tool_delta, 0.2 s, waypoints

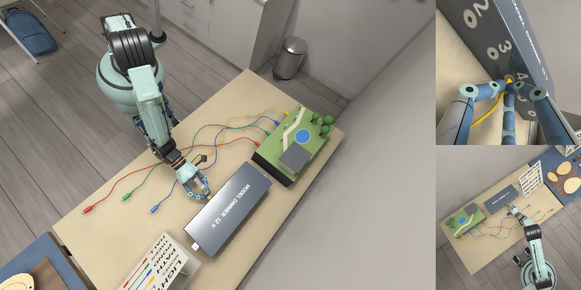R 0 824 200, 66 43 -62, -43 -45 -78, 4, tips 0 -13 145, 2 2 144, -11 7 145. Base. Camera 880, 5 89 45, 100 -6 0

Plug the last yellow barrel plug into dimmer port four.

R502501509500500500516t500524485i481489485m528478475 B500500500
